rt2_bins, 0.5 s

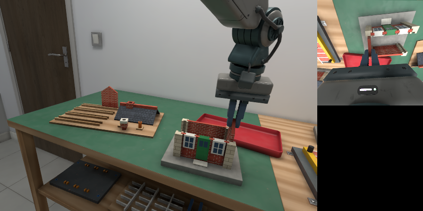R 747 -47 127, 14 11 -98, -64 76 0, 7. Camera 361 -291 305, 50 80 -33, 85 -52 5

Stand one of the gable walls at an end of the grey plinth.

0 128 128 122 128 128 128 237
